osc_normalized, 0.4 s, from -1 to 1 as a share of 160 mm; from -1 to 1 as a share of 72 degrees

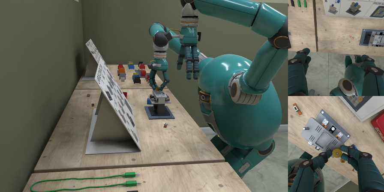R 399 2 121, 0 -1 -100, 68 -73 0, 19, tips 0 -18 145, 12 18 147, -12 19 146. L 374 315 275, 0 0 -100, 0 -100 0, 126, tips 0 75 145, 12 -74 147, -12 -74 147. Base. Camera 639 1083 443, -15 -94 -32, -99 14 3

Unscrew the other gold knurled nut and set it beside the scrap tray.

[-0.004, -0.009, -0.002, 0.000, 0.005, 0.662, 0.98, 0.000, 0.041, -0.014, 0.000, -0.028, -0.012, 0.000, -0.036, -0.011, 0.000, 0.000, 0.000, 0.000, 0.000, 0.000, -1.00, 0.000, 0.000, 0.000, 0.000, 0.000, 0.000, 0.000, 0.000, 0.000, 0.000, 0.000, 0.000]
